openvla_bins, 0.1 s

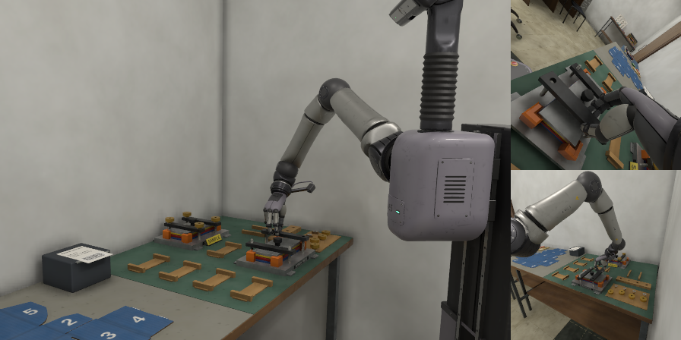R 64 185 1381, 1 100 10, -49 9 -87, 18, tips 13 21 104, 20 52 105, 5 52 105, -8 36 47. Base. Camera 1307, 2 -99 -15

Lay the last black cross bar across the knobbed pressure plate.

128 130 128 128 128 128 10 128 128 128 128 128 128 128 128 128 128 128 128 128 128 128
